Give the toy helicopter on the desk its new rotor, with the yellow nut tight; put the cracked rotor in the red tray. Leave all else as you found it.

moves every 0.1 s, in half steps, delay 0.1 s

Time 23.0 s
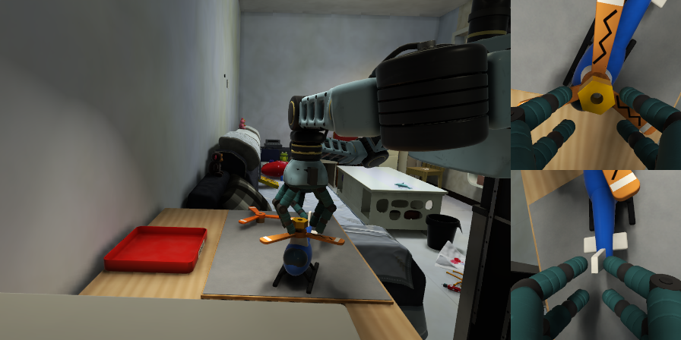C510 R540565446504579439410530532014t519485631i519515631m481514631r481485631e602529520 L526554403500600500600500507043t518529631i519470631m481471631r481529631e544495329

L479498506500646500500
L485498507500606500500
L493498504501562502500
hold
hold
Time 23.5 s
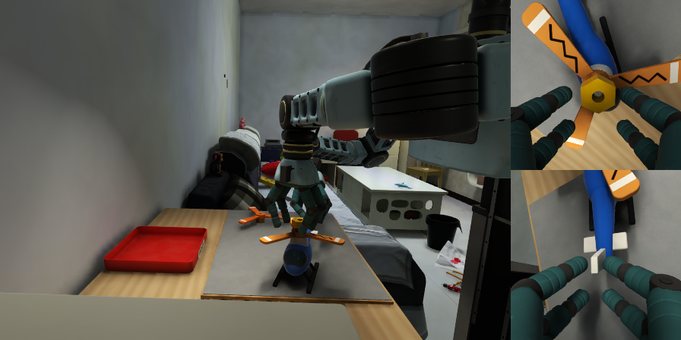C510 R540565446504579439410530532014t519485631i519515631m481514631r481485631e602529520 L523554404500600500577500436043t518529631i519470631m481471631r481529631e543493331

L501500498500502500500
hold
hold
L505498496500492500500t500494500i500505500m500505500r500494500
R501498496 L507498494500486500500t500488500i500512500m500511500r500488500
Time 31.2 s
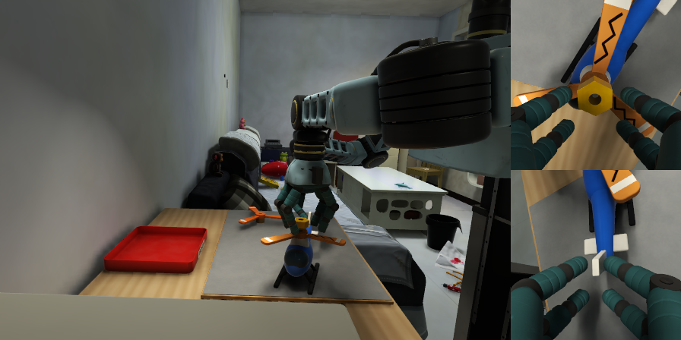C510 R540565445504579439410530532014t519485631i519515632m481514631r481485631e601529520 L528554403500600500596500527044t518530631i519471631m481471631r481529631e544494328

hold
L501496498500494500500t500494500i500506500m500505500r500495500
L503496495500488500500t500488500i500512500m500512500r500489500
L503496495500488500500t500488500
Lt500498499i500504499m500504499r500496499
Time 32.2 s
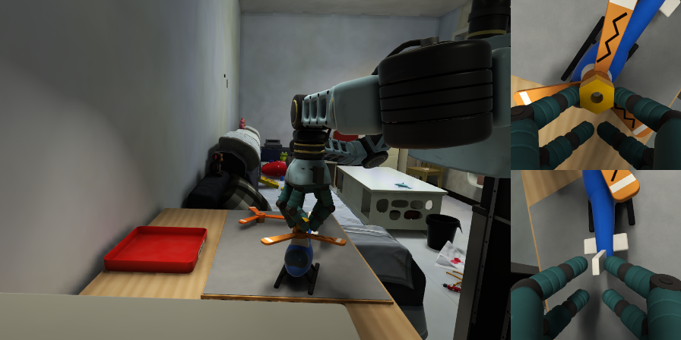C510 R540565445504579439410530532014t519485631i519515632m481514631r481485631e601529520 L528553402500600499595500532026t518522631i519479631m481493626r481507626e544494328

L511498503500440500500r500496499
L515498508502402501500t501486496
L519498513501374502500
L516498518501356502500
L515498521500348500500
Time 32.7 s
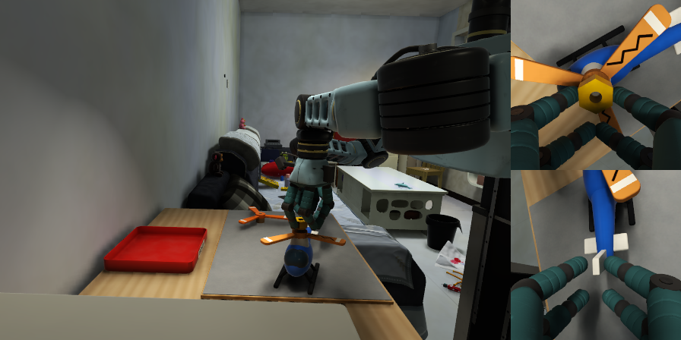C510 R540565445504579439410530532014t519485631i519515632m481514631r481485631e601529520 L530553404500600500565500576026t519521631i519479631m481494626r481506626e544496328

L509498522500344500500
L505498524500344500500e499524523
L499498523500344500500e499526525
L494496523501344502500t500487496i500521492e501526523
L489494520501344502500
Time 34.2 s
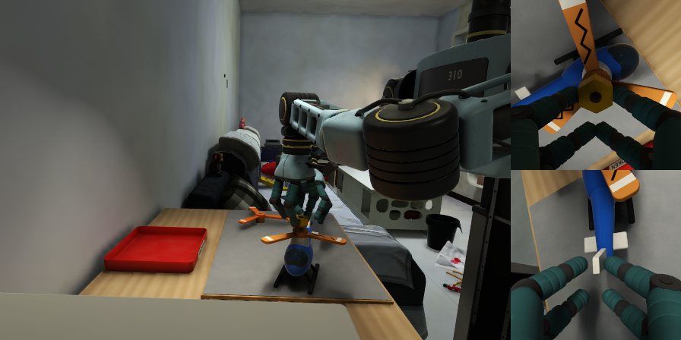C510 R540565445504579439410530532014t519485631i519515632m481514631r481485631e601529520 L523552410500600500440500420026t519521631i519479631m481494626r481506626e545508337

L497486490500436500500
L501480496i501522492
L502476499i501521492
L502476499i501521492
L501478498i501521492
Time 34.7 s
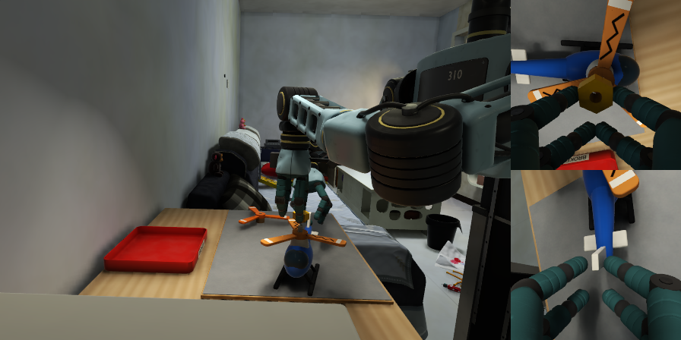C510 R540565445504579439410530532014t519485631i519515632m481514631r481485631e601529520 L522549408500600500474500403026t519521631i519479631m481494626r481506626e545509337

L501482498i502521492
L501486498i502521492
Li502521492
Lt499487496i502521492e498492499
Li502521492
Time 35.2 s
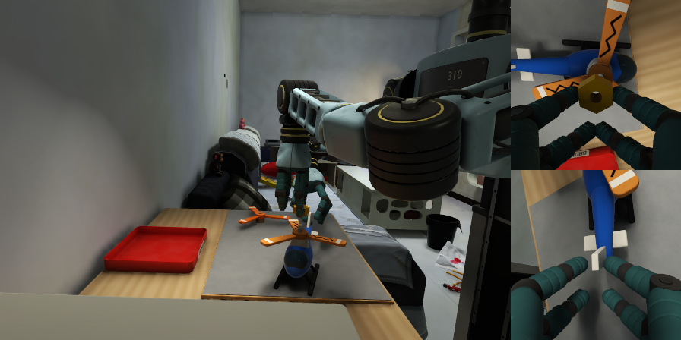C510 R540565445504579439410530532014t519485631i519515632m481514631r481485631e601529520 L522546408500600500474500403026t519521631i519479631m481494626r481506626e545507337

Li502521492
Li502521492
Li502521492
R502496499t500495500i500505500m500506500r500494500 L501500496i502521492
R502476499t500488500i500512500m500513500r500488500 L485498479i502522492
R501452496 L464498456i502522492
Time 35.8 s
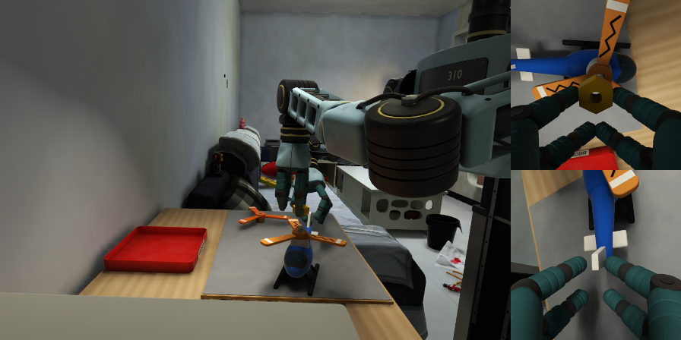C510 R540564445504579439410530532019t519483631i519517632m481517631r481483631e601529520 L521546408500600500474500403026t518521631i519479631m481494626r481506626e545507337

R497430482499496504500r500492500 L437498429i502522492
R490424461500490508500 L417504406i502521492
R478436427502480514500e419528466 L408522394i502522492
R467454395502472520500 L407548392i502522492
R456468373502466527500 L417578404i502522492
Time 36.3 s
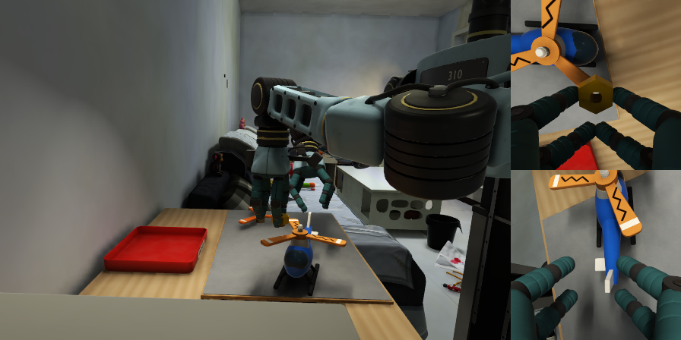C510 R538552438504579439407525526038t519473631i519527632m481527631r481473631e594530519 L508548393501600500474501403026t518521631i519479631m481494626r481506626e546505329

R453476364503464530500 L432602420i502522492
R455478363503464530500 L454608443i502522492
R459480370502466529500 L472604462499500502500i502522492
R466482393503472524500 L488590481i502522492
R475486418501478518500 L496576493i502522492
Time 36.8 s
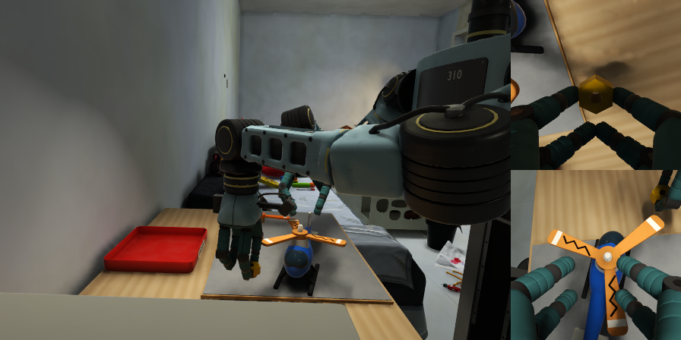C510 R529548412504581442400507503038t519473631i519527632m481527631r481473631e571536500 L496567379501600500474500403026t518521631i519479631m481494626r481506626e550509324

R485492448500486513500 L501550498i502522492
Li502522492
L502510501i502522492
Li502522492
Li502522491
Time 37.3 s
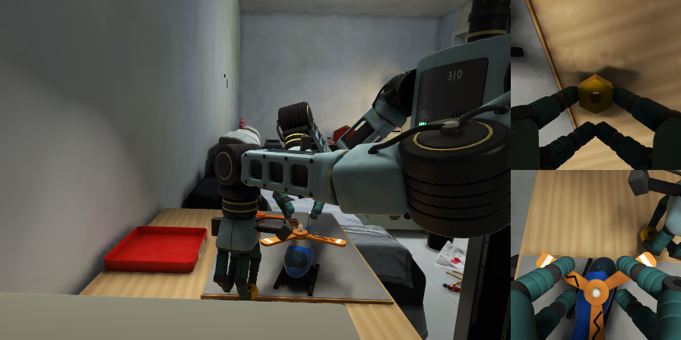C510 R526547403503582442400500495038t519473631i519527632m481527631r481473631e564536491 L496575379500600500474500403026t518521631i519479631m481494626r481506626e551513325

Li502522491
L502498499i502522491
Li502522492
Li502522492
R502500501 L502498501i502522492
Li502522492
Li502522491
Li502522491
R502498501 Li502522491
L502498499i501522492
Li501522492
R502510499 Li501522491
R501528498 Li501522491
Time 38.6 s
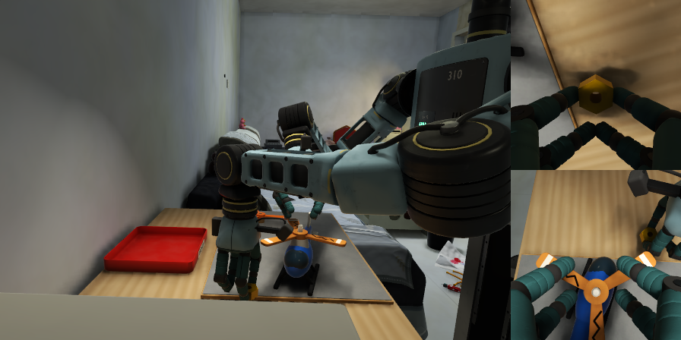C510 R526547404503582442400500495038t519473631i519527632m481527631r481473631e564536492 L496575379500600500474500403026t518521631i519479631m481494626r481506626e551513326

R501542498 Li501522491
R501546498 Li501522491
R502536499 Li501522491
Li501522491
Li501522491
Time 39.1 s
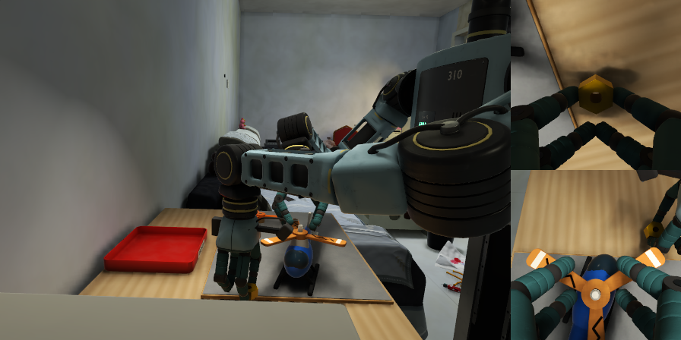C510 R526554403503582442400500495038t519473631i519527632m481527631r481473631e567538492 L496575379500600500474500403026t518521631i519479631m481494626r481506626e551513326

Li501522491
Li501522491
R502500499 Li501522491
Li501522491
R504502499t500512500i500487500m500488500r500512500 Li501522491
R504502499t500504499i500494498m500495499r500505499 Li501522491
R504504499t500504500i500495500m500496500r500504500 Li501522491
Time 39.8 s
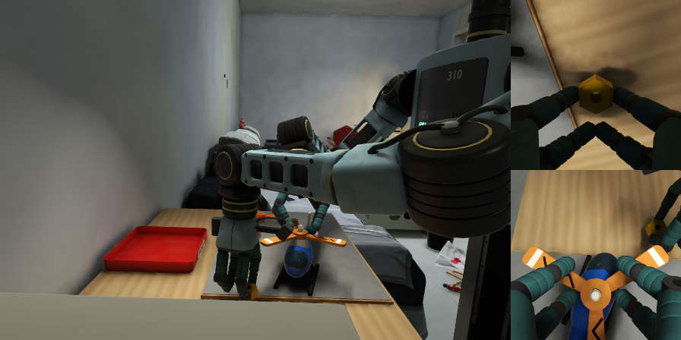C510 R526555403503582442400500495034t519475631i519525632m481525631r481475631e567538493 L496575379500600500474500403026t518521631i519479631m481494626r481506626e551513326

Rt500504499i500496499m500498499r500502499 Li501522491
Rt500506499i500493498m500492498r500508498 Li501522491
Rt500508497i500488496m500487496r500513496
Rt500508497i500486495m500483495r500517495
Rm500484495
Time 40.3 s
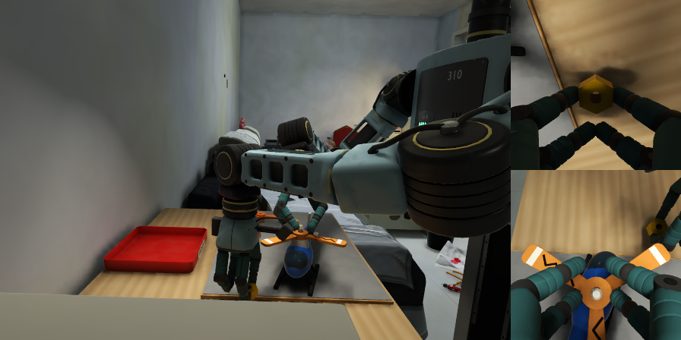C510 R526556403503582442400500495014t519485630i519514630m481521631r481480631e567538493 L496575379500600500474500403026t518521631i519479631m481494626r481506626e551513326

Ri500494498r500515495
hold
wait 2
R502492499
R502480499
R502468499
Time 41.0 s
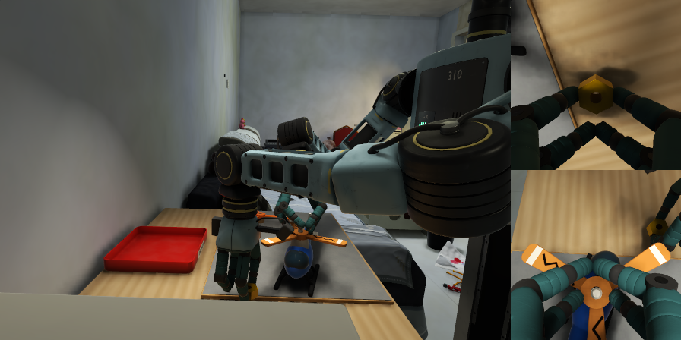C510 R526555403503582442400500495000t519490628i519505626m481520631r481480631e567538493 L496575379500600500474500403026t518521631i519479631m481494626r481506626e551513326

R502462499
R502458499
R502458499
R502462499
hold
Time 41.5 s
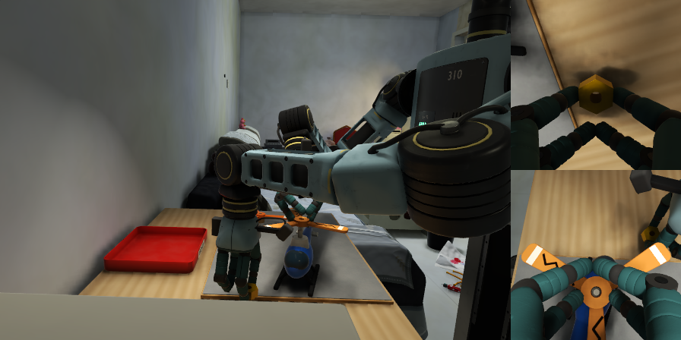C510 R526548403503582442400500495000t519490628i519505626m481520631r481480631e565536492 L496575379500600500474500403026t518521631i519479631m481494626r481506626e551513326

hold
hold
hold
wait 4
R476498511500508500500
R449498526502516499500t500498501i500503501m500488496r500511496
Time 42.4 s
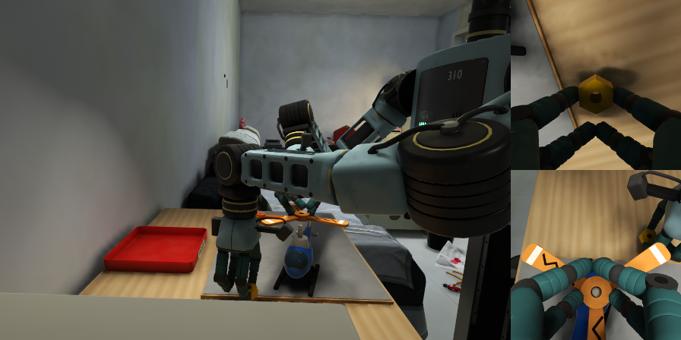C510 R526546403503582442400500495000t519490628i519505626m481520631r481480631e563536491 L496575379500600500474500403026t518521631i519479631m481494626r481506626e551513326

R411498543502528499500t500500501i500501500m500486495r500514495
R383500556502538499500t500501500i500499500m500485495
R363500566502544501500r500515495
R355498573504548501500
R351498574504548501500
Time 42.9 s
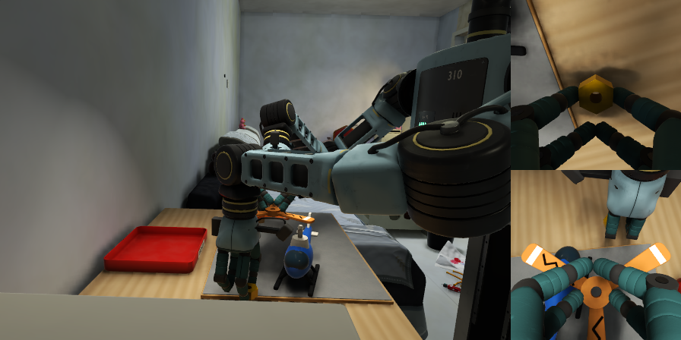C510 R509546411493582443401501513000t519490628i519505627m481520631r481480631e560533492 L496575379500600500474500403026t518521631i519479631m481494626r481506626e551513326

R349500574504550501500
R350512572502550501500
R354528571501548504500
R362554568501546504500
R371576564499544504500
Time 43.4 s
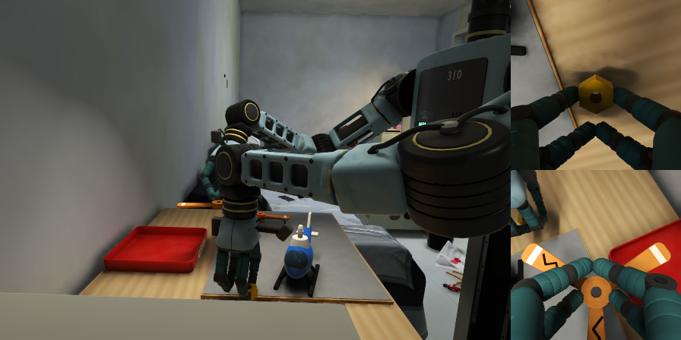C510 R478548424476583450410501544000t519490628i519505627m481520631r481480631e553527489 L496575379500600500474500403026t518521631i519479631m481494626r481506626e551513326

R384594558499540504500
R397600552499536504500
R417590544499530504500
R437572533499522504500
R463544522501514504500
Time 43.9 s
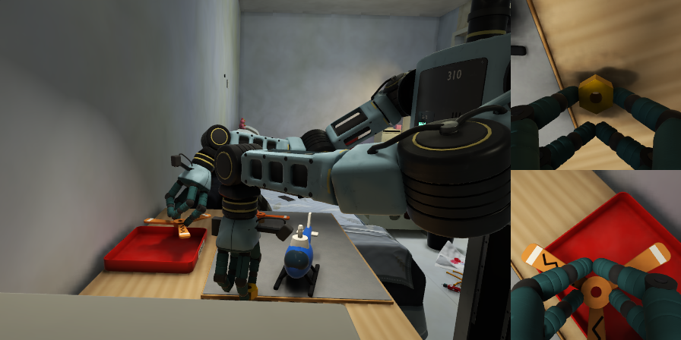C510 R454565435463582457425501566000t519490628i519505627m481520631r481480631e548524481 L496575379500600500474500403026t518521631i519479631m481494626r481506626e551513326

R483522511
hold
R500502500501502502500
hold
hold
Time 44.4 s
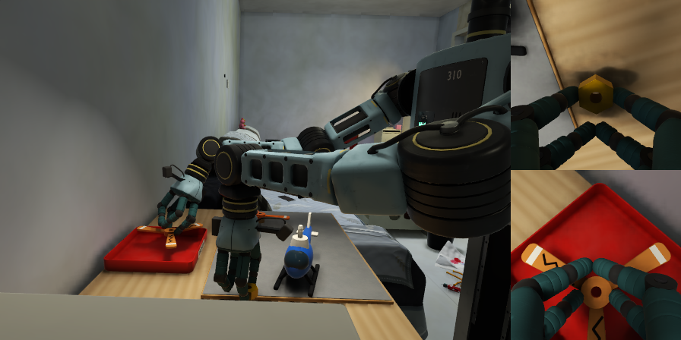C510 R449570438460582459429500570000t519490628i519505627m481520631r481480631e546522478 L496575379500600500474500403026t518521631i519479631m481494626r481506626e551513325

hold
hold
R504498501
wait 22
R502500499
R494512500500502500500
R485524500500504500500
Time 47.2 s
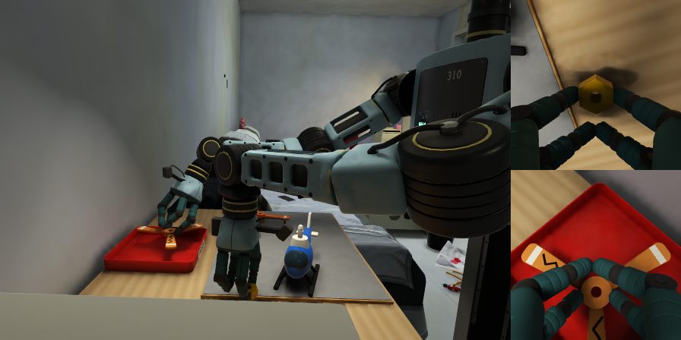C510 R449571438459582459429500570000t519490628i519505627m481520631r481480631e546522478 L496575379500600500474500403026t518521631i519479631m481494626r481506626e551513326

R485532500
R492536500
R498538501
R502534499
R502524501
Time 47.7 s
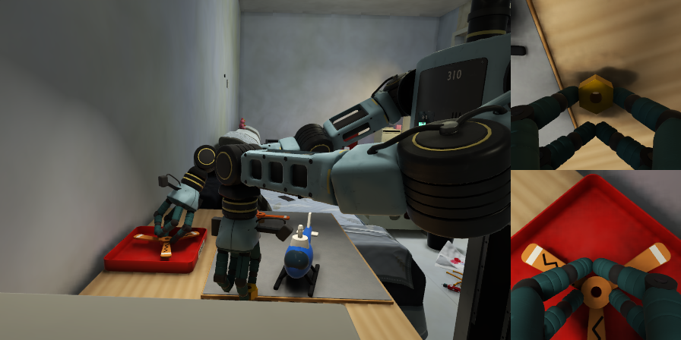C510 R446577438459582460430500572000t519490628i519505627m481520631r481480631e544520473 L496575379500600500474500403026t518521631i519479631m481494626r481506626e551513326

hold
hold
R504498499
hold
hold
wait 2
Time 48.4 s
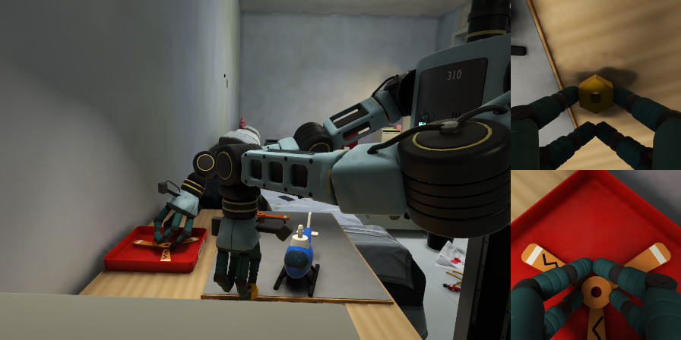C510 R446580438459582460430500572000t519490628i519505627m481520631r481480631e543519471 L496575379500600500474500403026t518521631i519479631m481494626r481506626e551513326

R506496500
R508496500
hold
hold
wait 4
Rt500498500i500502500m500488496r500512496
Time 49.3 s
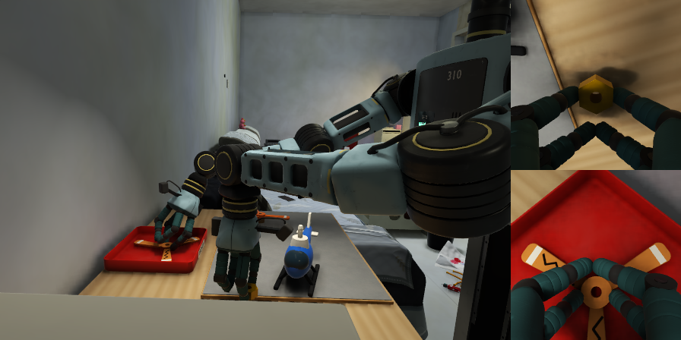C510 R446580438459582460430500572000t519490628i519505627m481520631r481480631e544520472 L496575379500600500474500403026t518521631i519479631m481494626r481506626e551513326

R504498501t500492502i500511503m500496498r500504498
Rt500485503i500519504m500504500r500495500
R504494501t500485502i500520504m500507500r500493500
R504474501t500490501m500507500r500493500
R510450505500502500500m500505500
R533442526500514500500m500502500r500498500
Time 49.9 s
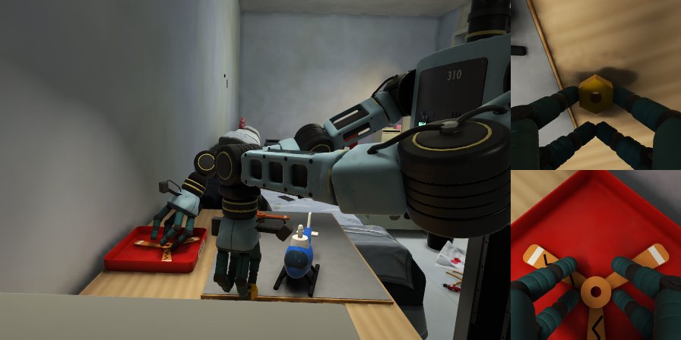C510 R446579438459582460430500572034t519474631i519524631m481526631r481475631e544520472 L496575379500600500474500403026t518521631i519479631m481494626r481506626e551513326

R561448551500526500500
R592464577499540498500
R614474593499548498500e607560614
R625480603499552496500e615546612
R628484606501554496500
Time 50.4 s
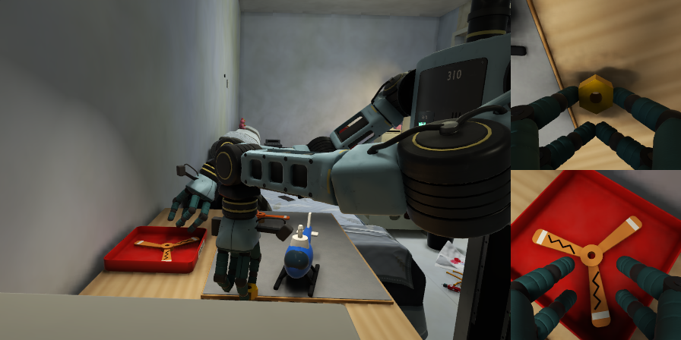C510 R457570449452582468445500583038t519473631i519527631m481528631r481473631e557531489 L496575379500600500474500403026t518521631i519479631m481494626r481506626e551513326

R628486608501556496500
R626486608501556496500
R626484608501556498500
R626484606501556498500
R621484606501556498500
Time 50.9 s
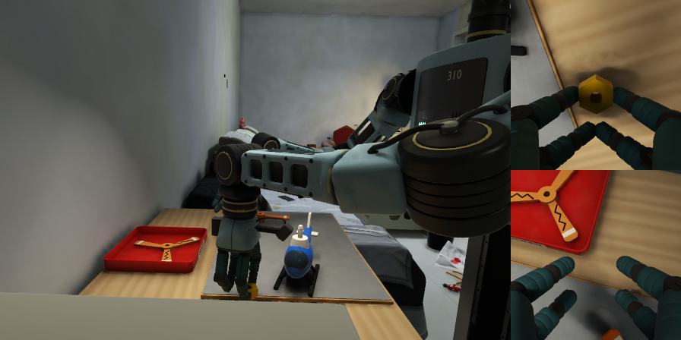C510 R482567471445583488479501598038t519473631i519527631m481528631r481473631e581535509 L496575379500600500474500403026t518521631i519479631m481494626r481506626e551513326

R615486597501552496500
R596488584503544495500
R575490563503534497500e564478525
R548494542503522497500
hold
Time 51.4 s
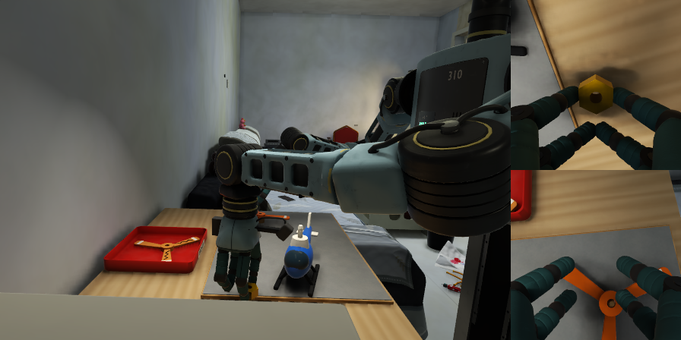C510 R502565490446584506512500599038t519473631i519527631m481528631r481473631e601531518 L496575379500600500474500403026t518521631i519479631m481494626r481506626e551513326

hold
R505500503500502500500
hold
R502498499
R502500499
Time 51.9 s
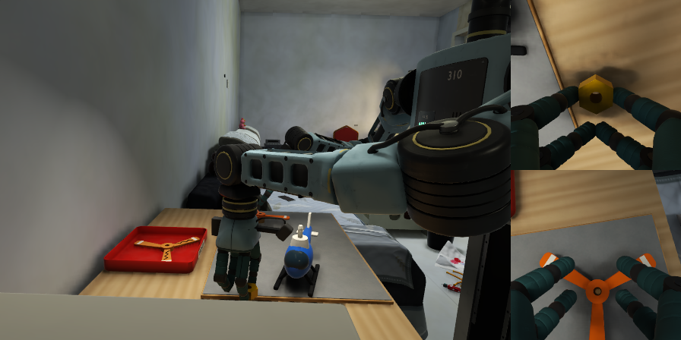C510 R505565493447584509517500599038t519473631i519527631m481528631r481473631e603530519 L496575379500600500474500403026t518521631i519479631m481494626r481506626e551513326

R502516499500502500500
R504534501
R504546501
R504546501500502500500
R504542501
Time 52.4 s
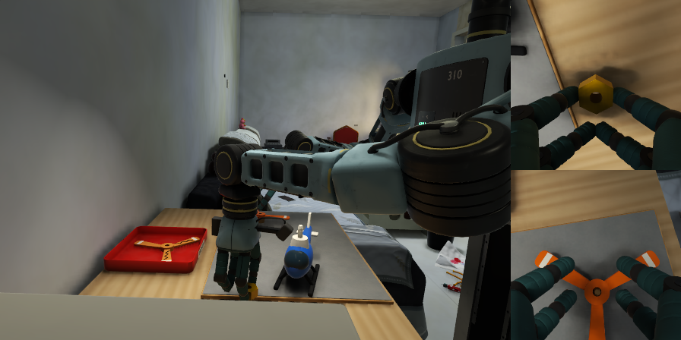C510 R505569493447584509518500598038t519473631i519527631m481528631r481473631e604531518 L496575379500600500474500403026t518521631i519479631m481494626r481506626e551513326

R504536501
R502524499
hold
hold
hold
